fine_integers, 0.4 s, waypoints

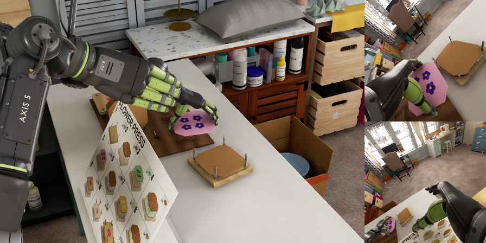R 412 -240 479, 38 68 -63, 82 -56 -11, 96, tips 15 -12 123, 21 106 124, 4 106 125, -13 107 122, -28 104 102. L 574 189 79, 1 2 -100, -100 -3 -1, 96, tips 15 23 117, 21 -116 118, 4 -115 120, -12 -114 118, -28 -108 100. Base. Camera 357 -999 870, 13 83 -54, 98 -17 -4
41203,-24007,47902,-22076,-10996,-9701,9600,1494,-1203,12306,2111,10564,12424,395,10632,12532,-1255,10668,12163,-2815,10436,10223,57427,18910,7891,-22334,21778,80,9600,1503,2307,11702,2091,-11569,11815,402,-11488,12005,-1243,-11414,11765,-2832,-10801,9985,0,0,0

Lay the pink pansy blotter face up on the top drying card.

41215,-24088,47867,-22073,-11008,-9706,9600,1492,-1200,12307,2112,10562,12425,393,10631,12533,-1256,10666,12164,-2816,10434,10224,59362,13784,8674,-19044,24776,149,9600,1374,2241,11715,2085,-11272,11969,400,-11454,12017,-1270,-11183,11844,-2833,-10906,9954,11,7,5
